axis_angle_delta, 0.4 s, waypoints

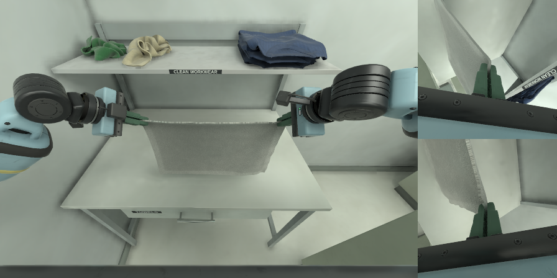R 505 -222 1141, 65 12 -75, 76 0 65, 3. L 507 200 1142, 56 -51 -66, 76 0 65, 3. Base. Head 0 43. Camera 137 0 1415, 73 0 -68, 0 -100 0

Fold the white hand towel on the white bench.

right position: -0.5 0.0 -2.4; rotation: -0.12 0.74 -0.66 0.5; gripper: 0.0
left position: -0.5 0.1 -2.4; rotation: -0.05 0.43 0.90 0.1; gripper: 0.0
